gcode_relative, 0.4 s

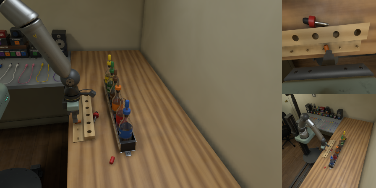R 463 -75 32, 0 1 -100, 0 -100 -1, 0. Base. Camera 516 -839 655, 27 80 -53, 96 -27 9

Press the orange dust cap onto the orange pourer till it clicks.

G91 G1 X-2.1 Y4.4 Z-2.1
